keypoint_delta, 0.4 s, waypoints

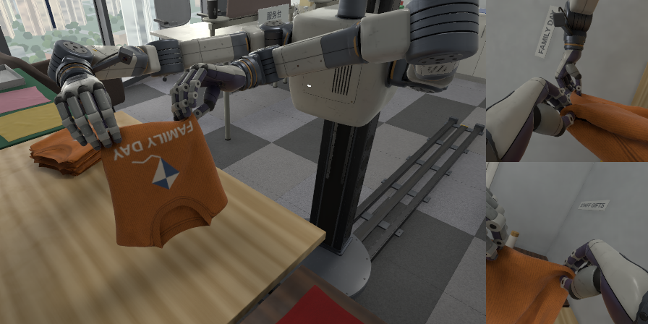R -214 270 482, 43 73 -53, 25 -66 -71, 4, tips 16 42 122, 21 61 125, 4 61 125, -12 57 122, -27 59 109. L -105 271 561, -35 55 -76, 79 61 8, 1, tips 17 -43 122, 22 -59 125, 4 -59 125, -12 -55 122, -27 -56 109. Base. Camera 1387, 0 55 84, 100 0 0

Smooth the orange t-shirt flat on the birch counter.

R539510480503497497501503503t502509497i500493498m500496498r500500500l500501500 L530510480496497500504503500t500491496i499508498m501502499r500499499l500500500 B500500500
